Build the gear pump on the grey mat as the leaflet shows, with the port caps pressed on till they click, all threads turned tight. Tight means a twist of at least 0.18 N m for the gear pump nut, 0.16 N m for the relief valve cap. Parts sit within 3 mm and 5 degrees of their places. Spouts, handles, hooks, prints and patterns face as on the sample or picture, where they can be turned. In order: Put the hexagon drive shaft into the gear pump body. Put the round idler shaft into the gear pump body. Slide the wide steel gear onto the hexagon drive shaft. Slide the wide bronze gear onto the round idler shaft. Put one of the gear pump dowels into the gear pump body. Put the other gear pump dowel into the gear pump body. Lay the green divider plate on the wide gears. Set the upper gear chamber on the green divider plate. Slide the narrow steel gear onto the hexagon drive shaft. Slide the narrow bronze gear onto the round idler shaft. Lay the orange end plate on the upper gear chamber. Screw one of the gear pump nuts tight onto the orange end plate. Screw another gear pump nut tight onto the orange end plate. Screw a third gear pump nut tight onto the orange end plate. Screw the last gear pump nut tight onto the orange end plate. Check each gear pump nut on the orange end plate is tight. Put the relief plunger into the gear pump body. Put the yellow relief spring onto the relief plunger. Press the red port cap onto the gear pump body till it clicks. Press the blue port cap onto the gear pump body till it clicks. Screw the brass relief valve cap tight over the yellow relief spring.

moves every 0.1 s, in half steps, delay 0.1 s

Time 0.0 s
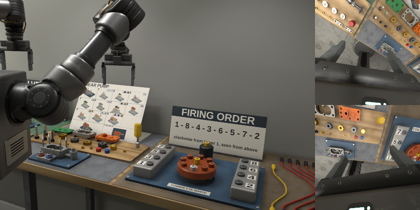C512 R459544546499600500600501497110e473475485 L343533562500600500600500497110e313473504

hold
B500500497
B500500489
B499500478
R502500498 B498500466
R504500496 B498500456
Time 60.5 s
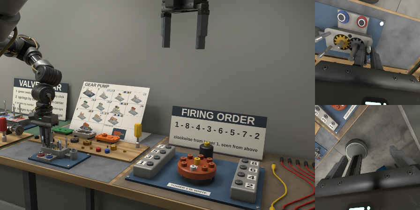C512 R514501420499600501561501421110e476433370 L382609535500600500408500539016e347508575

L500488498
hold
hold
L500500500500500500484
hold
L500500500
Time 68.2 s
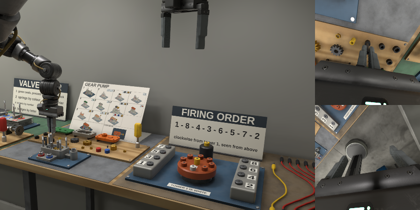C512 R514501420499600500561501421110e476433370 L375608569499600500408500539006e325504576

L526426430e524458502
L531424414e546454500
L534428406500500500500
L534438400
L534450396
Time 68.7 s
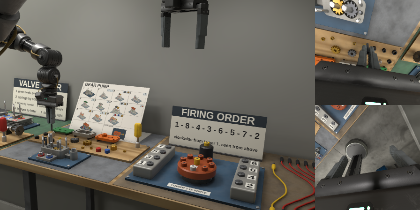C512 R514501420499600500561501421110e476433370 L381590553500600500408500539006e332495576

L534470398
L534490404e604490480
L528520420e596508480
L523544438
L513566459
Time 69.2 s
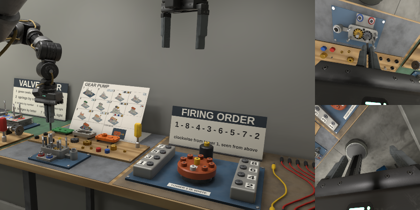C512 R514501420499600500561501421110e476433370 L388584532500600500408500539006e354491573

L508576477
L503566492
L500546498
L498524500
hold
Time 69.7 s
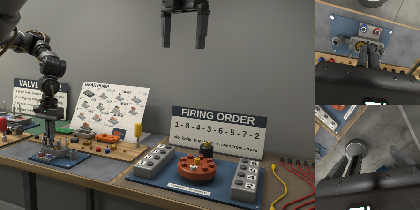C512 R514501420499600500561501421110e476433370 L391599525500600500408500539006e362503571

L500500500
hold
hold
hold
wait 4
L498502500
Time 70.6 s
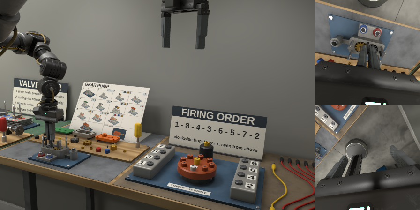C512 R514501419499600501561501421110e476433370 L391600525500600500408500539006e362504571

L498506500
L498510500
L498510500
L498510500
L500510500
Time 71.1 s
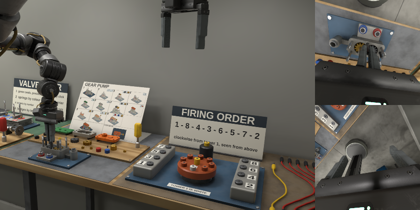C512 R514501420499600501561501421110e476433370 L391602525500600500408500539006e362506571

L500508500
L500506500
hold
hold
L500510500
L500512500
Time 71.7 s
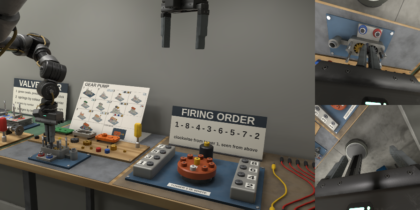C512 R514501419499600501561501421110e476433370 L391603525500600500408500539006e362507571

L500516500
L500518500
L500520500
L500522500
L500524500
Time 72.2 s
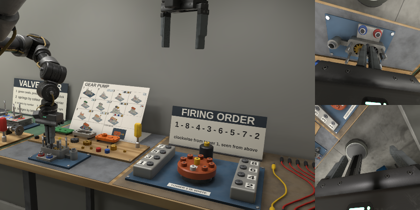C512 R514501419499600501561501421110e476433370 L391604525500600500408500539006e362508571

L500524500
L500524500
L500524500
L500524500
L500524500
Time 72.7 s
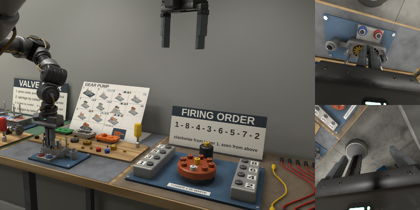C512 R514501419499600501561501421110e476433370 L391607525500600500408500539007e362510570

L500526500
L500526500
L500526500
L500524500
L500522500
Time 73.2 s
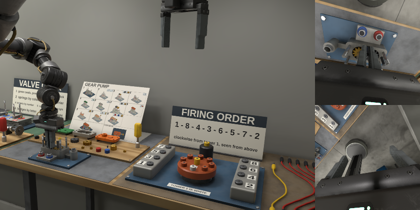C512 R514501419499600501561501421110e476433370 L391609525500600500408500539007e362512570

L500518500
L500512500
L500506500
L500504500
L500504500500500500510
hold
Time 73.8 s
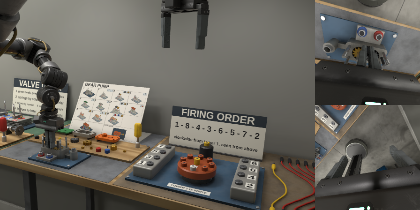C512 R514501419499600501561501421110e476433370 L391609525500600500408500539007e362512570

hold
hold
hold
hold
L500484500
L500466500e502468504
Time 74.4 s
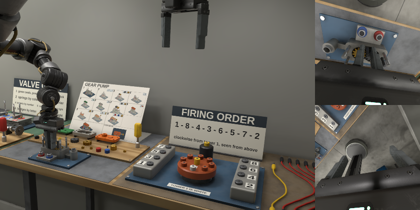C512 R514501420499600501561501421110e476433370 L391610525500600500408500539017e362512570

L500442500e504446504
L498428502500500500540
L498432506500498500540
L497446514500492500540
L493466532500482502540
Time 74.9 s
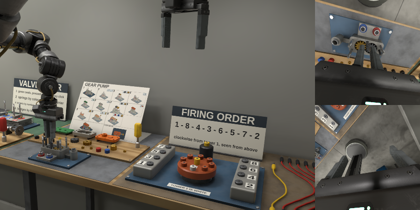C512 R514501419499600501561501421110e476433370 L391597525500600500408500538020e361501571

L492478552498470502535
L489490565498462500500
L486498573500458500500
L486504575500458500500
L486508577500456500500
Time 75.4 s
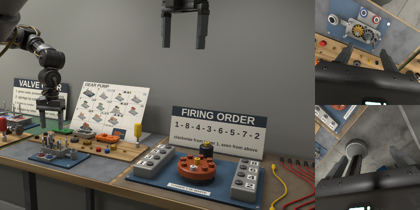C512 R514501420499600501561501421110e476433370 L389592537500600500401500516070e349497574

L486510577500456500500
L486512577502456500500e449502506
L486514577502456500500e460500503
L486516577502456500500
L486518575500456500500
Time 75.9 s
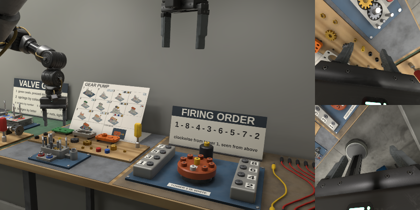C512 R514501420499600501561501421110e476433370 L386594555500600500402500481070e336498576

L486518575500456500500
L486518575500458500500
L484520577502456500500
L486522575502458500500
L486522575500456500500
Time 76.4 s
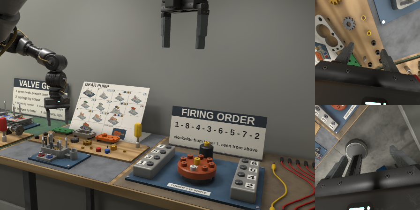C512 R514501420499600501561501421110e476433370 L383598571500600499413499451070e329500576

L488522575500458500500
L486524577500456500500
L488526577502456500500
L486528573502458500500
L487528567502462500500e516516499
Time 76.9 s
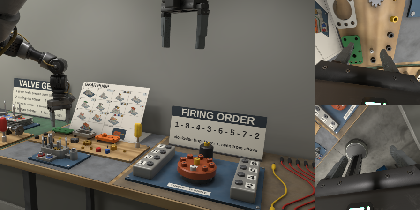C512 R514501420499600501561501421110e476433370 L379604591500600499439499421070e329504576

L487528559502466500500e520512500
L493526544502474498500e518514501
L496522528500484500500e512516497
L497512514500492500500
hold
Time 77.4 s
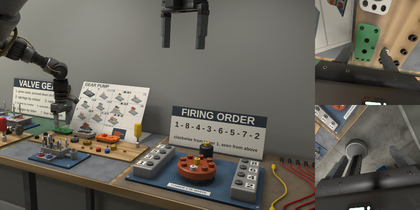C512 R514501420499600501561501421110e476433370 L377611603500600500460500408070e332508576

L500500500
hold
hold
L500512500
L502524500
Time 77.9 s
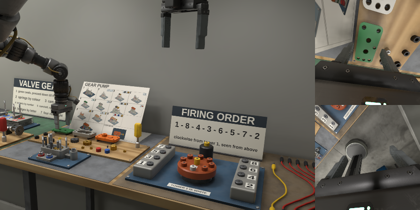C512 R514501419499600501561501421110e476433370 L377611604500600500461500408070e333509576

L502530500
L502524500
L500514500
L498506500
hold
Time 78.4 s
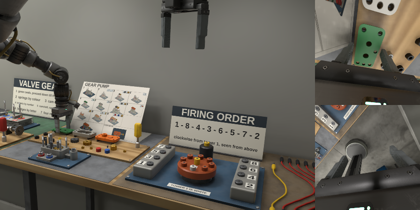C512 R514501420499600500561501421110e476433370 L377616604500600500461500408070e335512576

L500500500500500500460
L500500500500500500460
L500500500500500500460
L500498500500500500460
L500498500500500500490
L500498500500500500490
L500500500500500500490
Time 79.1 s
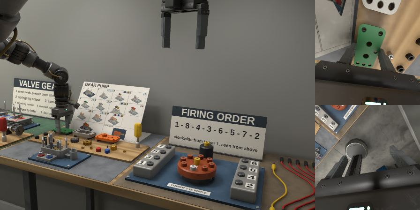C512 R514501420499600501561501421110e476433370 L377617604500600500461500408058e335512576

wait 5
L500484494
L503470484
L509450461
L513442433
L521436407
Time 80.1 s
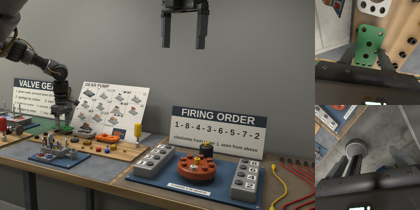C512 R514501420499600500561501421110e476433370 L377612601500600500461500408058e332510576

L522442395e480468500
L525448388e498472502
L525454384e508474501
L527460382
L526464380
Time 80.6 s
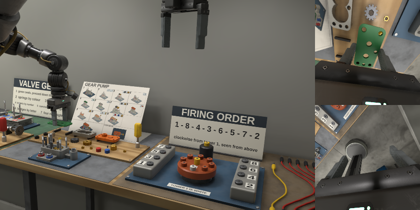C512 R514501420499600500561501421110e476433370 L383598575500600500461500408058e329503576

L526468378
L528472378e562480497
L528478378e583470493
L526484380e593474487
L525494390
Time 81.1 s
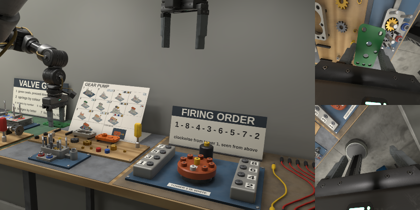C512 R514501420499600500561501421110e476433370 L389591547500600500461500408058e341499576

L521508407
L513518437
L507524462
L501518486
hold
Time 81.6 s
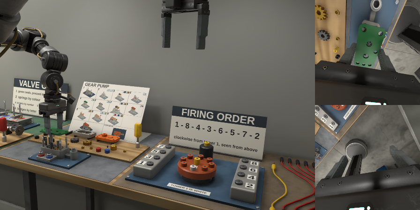C512 R514501419499600501561501421110e476433370 L393594530500600500461500408058e358500572

hold
hold
hold
L500502500
L500506500
L500510500
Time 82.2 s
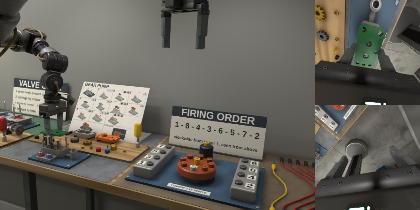C512 R514501419499600501561501421110e476433370 L393595530500600500461500408058e358501572

L500512500
L500512500
L500512500
L500512500
L500512500
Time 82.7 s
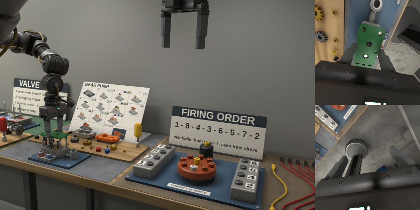C512 R514501420499600501561501421110e476433370 L393598530500600500461500408058e358503572

L500512500
L500510500
L500510498
L500512498
L500512498
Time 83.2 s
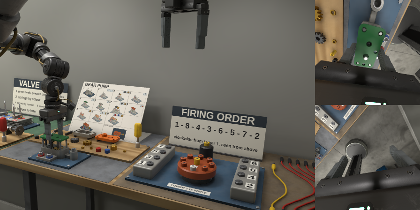C512 R514501420499600501561501421110e476433370 L393600530500600500461500408058e358505572

L500512500
L500512500
L500512500
L500512500
L500512500
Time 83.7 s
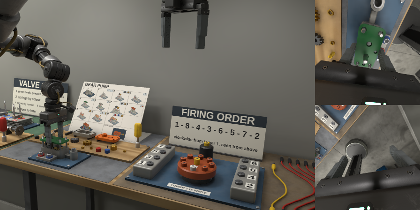C512 R514501420499600501561501421110e476433370 L393603530500600500461500408058e359508572

L500514500
L500514500
L500516500
L500516500
L500514500
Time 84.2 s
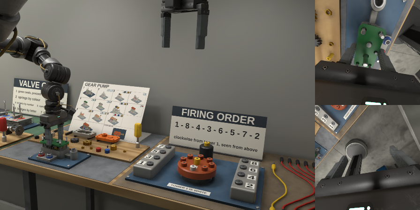C512 R514501420499600501561501421110e476433370 L393606530500600499461499408058e359510572

L500514500
L500514500
L500516500
L500514500
L500514500
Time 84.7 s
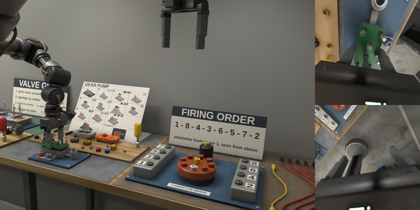C512 R514501419499600501561501421110e476433370 L393609530500600499461499408058e359512571

L500512500
hold
hold
hold
L500504500
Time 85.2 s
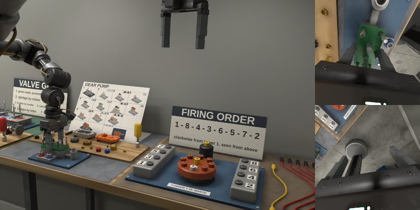C512 R514501419499600501561501421110e476433370 L393611530500600500461500408058e359513571

L500502500500500500510
L500502500500500500508
hold
hold
L500496500
L500484498
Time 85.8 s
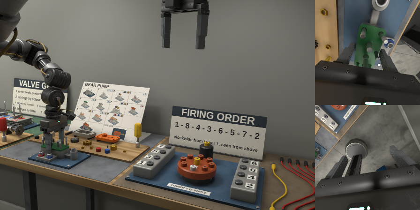C512 R514501420499600500561501421110e476433370 L393611530500600500461500408066e359514571

L500466498e504470502
L498444500e502450504
L500426502e495440508
L500428504e491444507
L503438512500500500504
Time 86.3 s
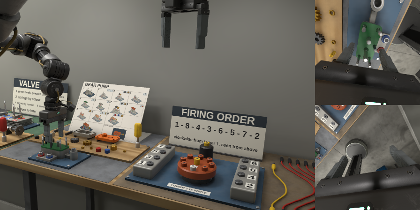C512 R514501420499600501561501421110e476433370 L393600530500600500461500408066e359506572

L509456535
L515472559
L523492588
L528506607
L531518617
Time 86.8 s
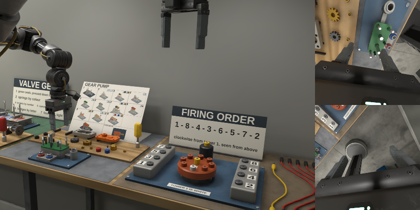C512 R514501419499600501561501421110e476433370 L397592542500600500461500408070e352498574

L531522619
L529528617e498510500
L529532615e512510499
L529538613e525514494
L529542611
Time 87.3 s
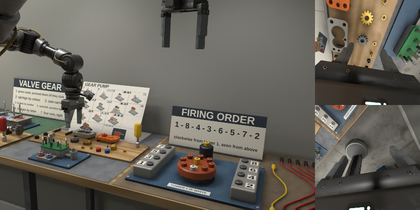C512 R514501420499600501561501421110e476433370 L404598569500600499461499408070e350500574

L526544600
L524542582
L516536555
L509528533
L505516514
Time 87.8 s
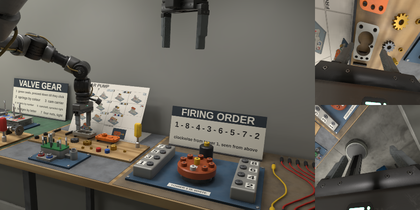C512 R514501420499600500561501421110e476433370 L409608589500600499461499408070e358506572

hold
hold
hold
L500510500
L500518500
L500528500
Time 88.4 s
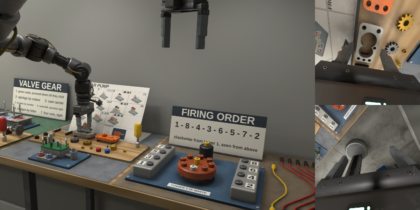C512 R514501420499600501561501421110e476433370 L409609590500600500461500408070e360508571

L500530500
L500526500
L500520500
hold
hold
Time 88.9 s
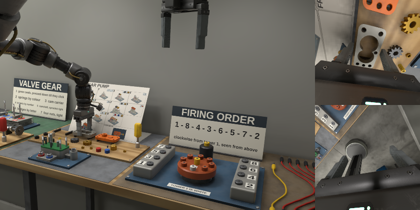C512 R514501420499600501561501421110e476433370 L409615590500600500461500408070e361512570

hold
L498500500500500500460
L498500500500500500460
L500500500500500500460
L500500500500500500490
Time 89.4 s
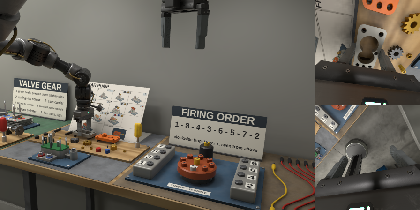C512 R514501420499600501561501421110e476433370 L409616590500600500461500408058e361513570

L500500500500500500490
L500500500500500500490
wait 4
L497488492
L494474479
L490456455
L481446430e459458517
L475442408e459458517
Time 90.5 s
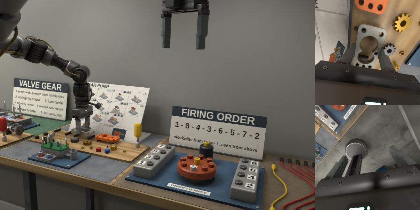C512 R514501420499600500561501421110e476433370 L408611585500600500461500408058e358510572

L472440395e461460513
L471444389
L471446389
L471454387
L471456387
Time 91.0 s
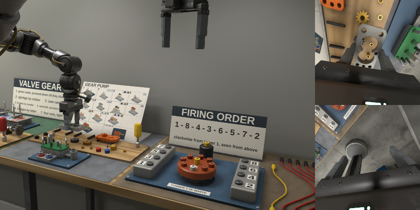C512 R514501420499600500561501421110e476433370 L402599563500600500461501408058e349502574

L469464385e516482495
L471470385e531484492
L474482398e539490491
L479496416e545492488
L487510443e539496489
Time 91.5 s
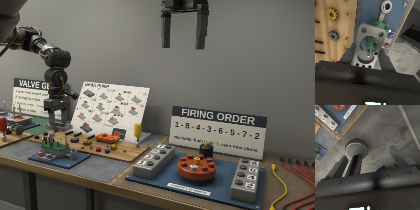C512 R514501419499600500561501421110e476433370 L395591536501600500461501408058e353498574

L491520467e527502492
L495518488e514504495
L498508496
hold
hold
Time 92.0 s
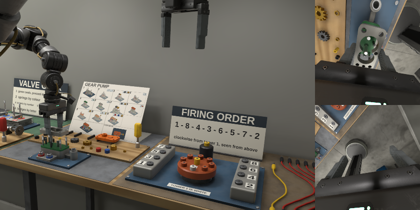C512 R514501420499600500561501421110e476433370 L393594530500600500461500408058e359498572

hold
hold
hold
L500502502
L500506502
L500510500
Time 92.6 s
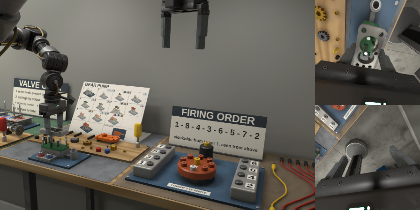C512 R514501420499600501561501421110e476433370 L393594530500600500461500408058e359498572

L500512500
L500512500
L500510500
L500510500
L498510500
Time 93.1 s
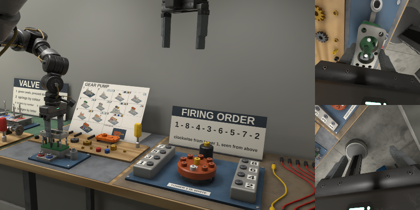C512 R514501420499600501561501421110e476433370 L393597530500600500461500408058e359500572

L498512500
L500512500
L500512500
L500510500
L500510498
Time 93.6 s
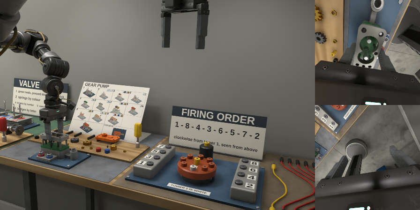C512 R514501420499600501561501421110e476433370 L393600530500600500461500408058e359503572

L500512498
L500512498
L500512500
L500510500
L500512500
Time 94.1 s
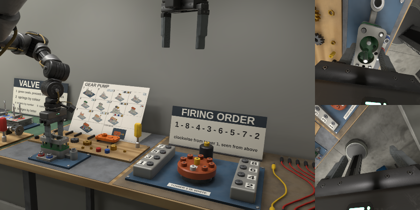C512 R514501420499600501561501421110e476433370 L393603530500600500461500408058e360505572

L500512500
L500514500
L500516502
L500516500
L500514500
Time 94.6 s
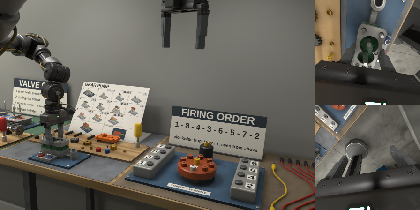C512 R514501419499600501561501421110e476433370 L393606530500600500461500408058e360507571

L500514500
L500514502
L500516502
L500512500
L500508500
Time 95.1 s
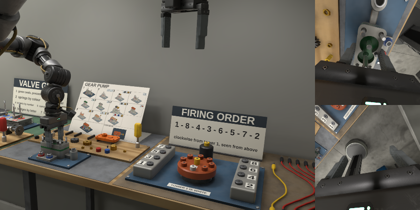C512 R514501419499600501561501421110e476433370 L393608530500600500461500408058e360509571

L500500500
hold
hold
hold
hold
hold
